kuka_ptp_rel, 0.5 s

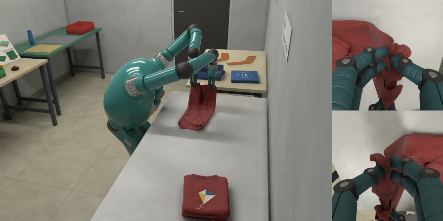R joints 139 32 -84 76 -65 84 -14, 500 95 175, 0 13 -99, -3 -99 -13, 2, tips 0 -11 145, 12 9 146, -12 8 147. L joints 159 61 -104 122 -56 80 169, 377 100 175, 1 12 -99, 5 99 12, 0, tips 0 10 143, 12 -6 145, -12 -5 147. Torso joints 361. Base. Camera 850 -1799 997, -30 83 -46, 95 32 -4

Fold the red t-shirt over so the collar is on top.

R: PTP_REL {A1 -1.64, A2 11.32, A3 2.40, A4 9.96, A5 0.84, A6 -1.03, A7 -0.69}
R: GRIP(0.0)
L: PTP_REL {A1 2.24, A2 -12.11, A3 1.47, A4 -9.20, A5 4.96, A6 2.57, A7 1.97}
L: GRIP(0.4)
